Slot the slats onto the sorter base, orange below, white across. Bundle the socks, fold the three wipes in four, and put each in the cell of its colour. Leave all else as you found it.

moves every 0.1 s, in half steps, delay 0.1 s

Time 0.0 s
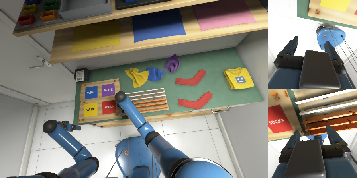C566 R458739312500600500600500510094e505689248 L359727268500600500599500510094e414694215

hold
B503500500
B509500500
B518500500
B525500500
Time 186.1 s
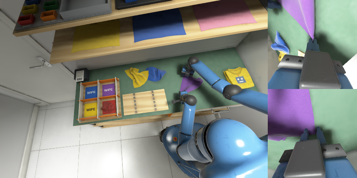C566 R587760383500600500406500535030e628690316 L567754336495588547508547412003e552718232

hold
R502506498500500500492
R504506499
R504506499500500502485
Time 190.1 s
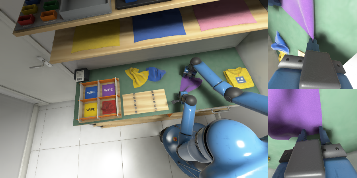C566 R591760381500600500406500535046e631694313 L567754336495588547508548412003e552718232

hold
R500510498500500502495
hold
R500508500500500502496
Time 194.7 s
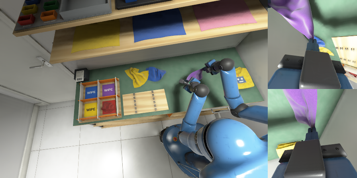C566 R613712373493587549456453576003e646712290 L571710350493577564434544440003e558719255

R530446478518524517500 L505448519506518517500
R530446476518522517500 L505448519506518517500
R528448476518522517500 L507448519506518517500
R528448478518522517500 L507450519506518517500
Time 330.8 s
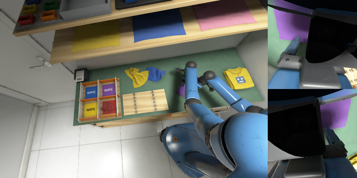C566 R601755353492599507564499577084e648691282 L585755367508599494436500423085e565682294

hold
hold
L500498498
hold
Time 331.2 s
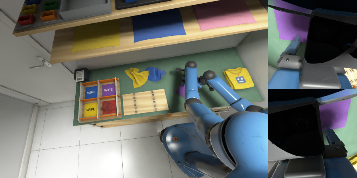C566 R601755353492599507564499577084e648690282 L585755367508599494436500423085e565682294

R500504500 L500502498
R500518498 L502518498
R500530498500498500500 L503530496500498500500
R500522498 L503522496
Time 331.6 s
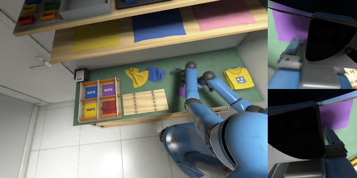C566 R601760353492599507564500577084e648690282 L585759366508599494437500422085e565681294

hold
L500500498500500500497
L500502498500500500496
L500502500500500500490
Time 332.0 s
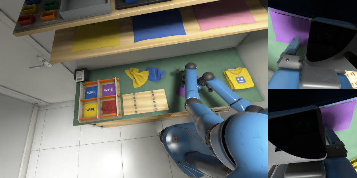C566 R601760353492599507564500577084e648690282 L585760366508599494437500422075e565681294

L500500500500500500503
hold
hold
hold
hold
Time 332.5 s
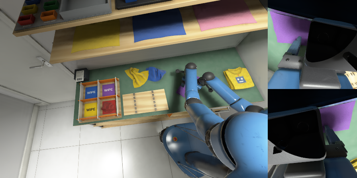C566 R601760353492599507564500577084e648690282 L585760366508599494437500422084e565681294

R500502500 L500502500
R500504500 L500504500
hold
R500506500 L500506500
R500506500500500500493 L500506500498500500494
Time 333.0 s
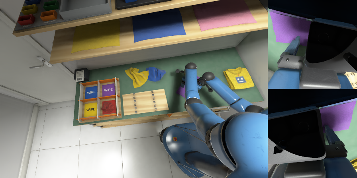C566 R601760353492599507564500577084e648690282 L585760366508599494437500422084e565681294

hold
hold
R500508500502500500504
hold
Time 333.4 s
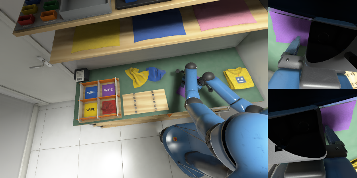C566 R601760353492599507564500577078e648690282 L585760366508599493437500422078e565681295

hold
R502506500500500498494 L500506500500500500493
hold
L500508498
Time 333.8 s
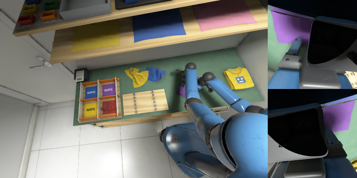C566 R601760353492599507563500577078e648690282 L585760366508599494437500422072e565681294

R502508500
L500506498
hold
R502508502500500498493 L500506500498500498494
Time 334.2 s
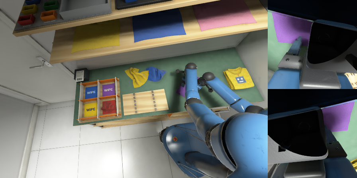C566 R601760353492599507563500577067e648690282 L585760366508600494437500422072e565681294

L500508500
R502506500
hold
R502508502 L500506500
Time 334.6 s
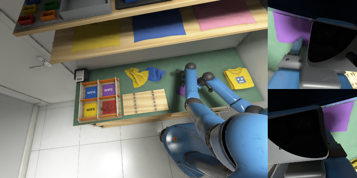C566 R601760353492599507564500577066e648690282 L585760366508599494437500422066e565681295

L500506500500500500500
R502508502502500500494 L500506500500500500493
hold
hold
L502508500
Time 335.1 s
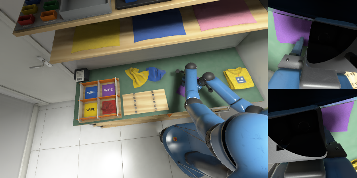C566 R601760353491599507564500577060e648690282 L585760366508599494437500422060e565681294

R502508502500500498493 L502508500498500500494
L500506500
hold
hold
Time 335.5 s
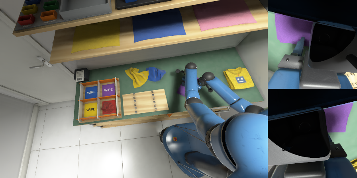C566 R601760353492599507564500577054e648690282 L585760366508599493437500422054e565681295

R502508500502500500493 L500508500500500500493
hold
L500506498
hold
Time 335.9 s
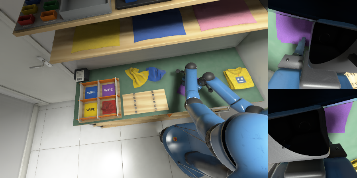C566 R601760353491599507564500577048e648690282 L585760366508599494437500422048e565681294

R502510502500500498494 L500506500498500500494
hold
R504508501
L500508500
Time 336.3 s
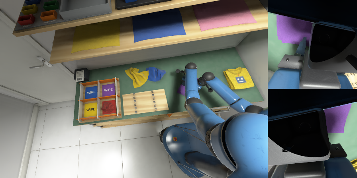C566 R601760353492599507564500577042e648690282 L585760366508599494437500422042e565681295

R502508502500500500493 L500508500500500500493
hold
L500506500
hold
R502508500500500498493 L500508500498500498494
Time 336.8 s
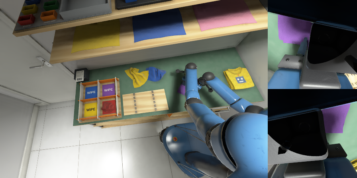C566 R601760353492599507564500577036e648690282 L585760366508600494437500422036e565681294

hold
R502506500
L500506500
R502508502500500500494 L500506500500500500493
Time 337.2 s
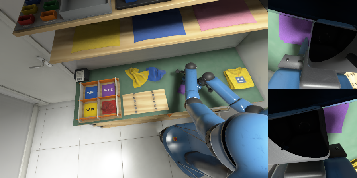C566 R601760353492599507564500577029e648690282 L585760366508599494437500422030e565681295

hold
hold
hold
R502508500502500500493 L500508500498500500493
hold
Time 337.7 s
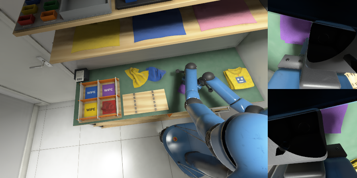C566 R601760353492599507564500577018e648690282 L585760366508599494437500422018e565681295

hold
L500506500
R502508500498500498491 L500506500500500500491
R502508500498500498491 L500506498500500500491
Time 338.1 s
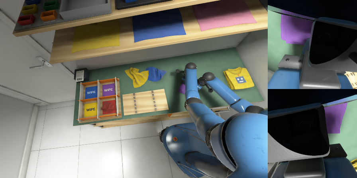C566 R601760353492599508564500577012e648690282 L585760366508599494437500422011e565681295

L500508498
L500508500498500500495
hold
L500506500
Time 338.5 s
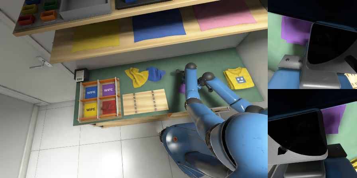C566 R601760353492599507564499577009e648690282 L585760366508599494437500422007e565681295

hold
hold
R502506500 L500508498
hold
hold
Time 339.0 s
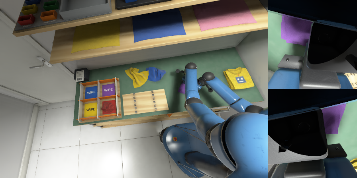C566 R601760353492599507564499577009e648690282 L585760366508599494437500422007e565681295

R500508500 L500506500
hold
R500506498 L500508500
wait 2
L500506498
R500508500
hold
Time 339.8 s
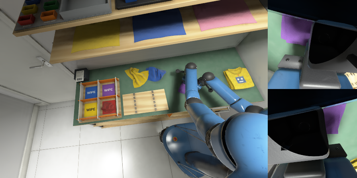C566 R601760353492599507564499577009e648690282 L585760366508599494437500422007e565681294

hold
R500506500 L500508500
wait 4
L500506500
hold
hold
L500508498
hold
hold
L500506500
hold
hold
L500508500
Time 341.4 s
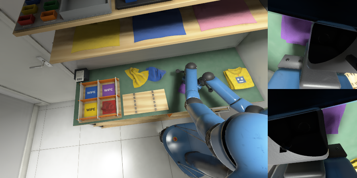C566 R601760353492599507564499577009e648690282 L585760366508599493437500422007e565681295

hold
hold
L500506500
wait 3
L500508500
hold
hold
L500506500
R500508500
hold
R500506500
L500508500
hold
hold
L500506500
hold
hold
R500502498 L500502500
R500500498 L500500500
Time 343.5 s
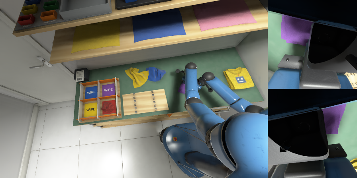C566 R601760353492599507564499577008e648690282 L585760366508599493437500422007e565681295

R500500500500500500495 L500500500
hold
hold
hold
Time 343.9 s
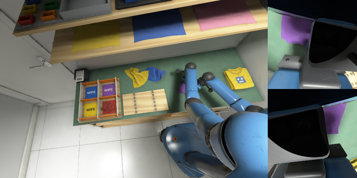C566 R601760353492599507564499577006e648690282 L585760366508599493437500422007e565681294

L500500500
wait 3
R500498500 L500498500
R500486500 L500486500
R500472500 L500472500
R500466500 L500466498
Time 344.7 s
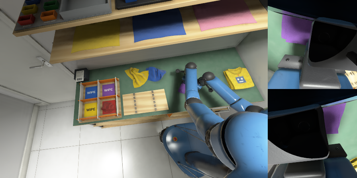C566 R601758353492599507564499577006e648691281 L585757366508599493437500422007e565682294

R500468500 L500468498
R500480500 L500480498
L500494500
R500500500
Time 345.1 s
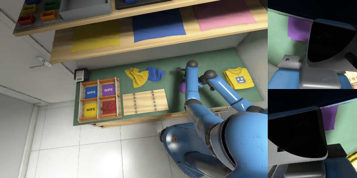C566 R601752353492599507564499577006e648691281 L585752366508599493437500422007e565682293

hold
hold
hold
hold
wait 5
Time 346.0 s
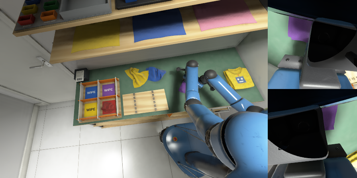C566 R601752353492599507564499577006e648691281 L585752366508599493437500422007e565682293

hold
hold
hold
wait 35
R498490502500498500500 L496490499502498498500
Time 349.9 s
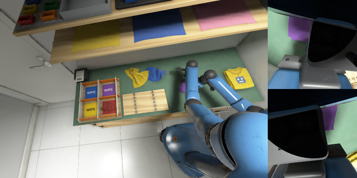C566 R601752353492599507564499577006e648691281 L585752366508599493437500422007e565682293

R493478503502494500500 L492478499502496498500
R491464505502492498500 L488466500502492498500
R487456506503490496500 L484458500502490498500
R480448511505486497500 L476450500505486497500
